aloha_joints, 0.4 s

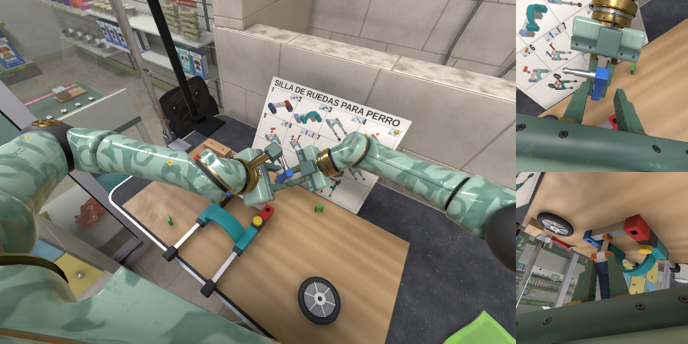R joints 78 7 -97 57 -63 60 49, 499 102 121, -23 74 -63, -70 -58 -42, 17. L joints 66 51 -86 136 39 -76 -127, 449 104 194, 68 -37 -63, -71 -56 -43, 36. Torso joints 347. Base. Head 22 50. Camera 134 29 599, 59 24 -77, 38 -93 0
[1.160, 0.884, -1.495, 2.368, 0.688, -1.320, -2.209, 0.33, 1.367, 0.126, -1.701, 0.997, -1.101, 1.049, 0.861, 0.15, 0.347, 0.000, 0.000, 0.000, 0.385, 0.876]

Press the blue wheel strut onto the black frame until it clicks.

[1.152, 0.882, -1.498, 2.337, 0.676, -1.291, -2.218, 0.33, 1.367, 0.126, -1.701, 0.997, -1.101, 1.049, 0.860, 0.00, 0.347, 0.000, 0.000, 0.000, 0.382, 0.876]
